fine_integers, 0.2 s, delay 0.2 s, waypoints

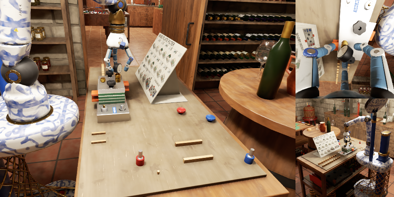R 407 104 192, -1 1 -100, -92 40 1, 55, tips 0 -35 147, 30 18 147, -31 18 146. Base. Camera 324 -760 479, 22 86 -45, 97 -23 4
40673,10436,19200,17262,-26235,-149,5463,0,-3528,14664,3033,1760,14656,-3079,1789,14632,0,0,0

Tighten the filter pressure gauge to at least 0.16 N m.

40728,10478,19171,17187,-26289,-138,4493,0,-3028,14664,2633,1460,14656,-2679,1589,14632,1,2,1
